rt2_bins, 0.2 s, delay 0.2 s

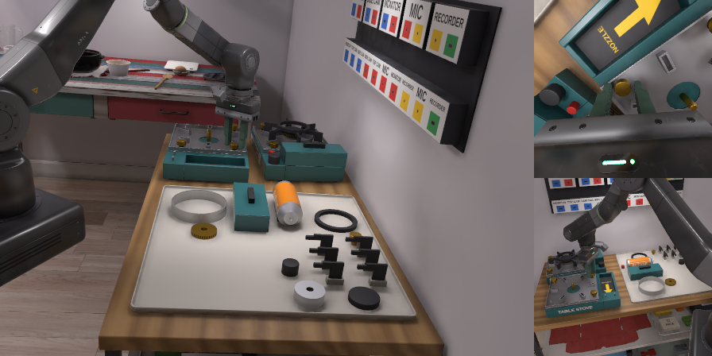R 639 -208 81, 0 0 -100, 2 100 0, 33. Base. Camera -517 -817 532, 85 37 -39, 43 -90 10

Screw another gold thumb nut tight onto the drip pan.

0 128 127 128 128 128 219 179 128 128 128
